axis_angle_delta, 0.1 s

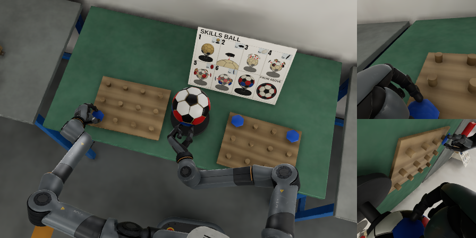R 544 102 942, 95 -27 -15, 23 94 -26, 20, tips 16 21 123, 26 71 125, 6 45 63, -14 43 57. L 580 510 827, 18 -37 -91, -84 -54 5, 20, tips 17 -21 123, 26 -71 125, 6 -44 67, -13 -42 60. Base. Camera 103 66 2334, 32 5 -95, 14 -99 0

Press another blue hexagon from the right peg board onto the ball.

right position: 0.3 0.0 0.0; gripper: 0.5; thumb: 0.1 0.6 -0.1; index: 0.0 -0.7 -0.1; middle: 0.0 0.0 0.1; ring: 0.0 0.0 0.1
left position: 0.0 0.0 -0.3; rotation: 0.38 0.92 0.11 0.2; gripper: 0.5; thumb: 0.1 -1.6 -0.3; index: -0.1 1.5 -0.4; middle: 0.0 -0.1 -0.2; ring: 0.0 0.0 -0.2
base: 0.0 0.0 0.0
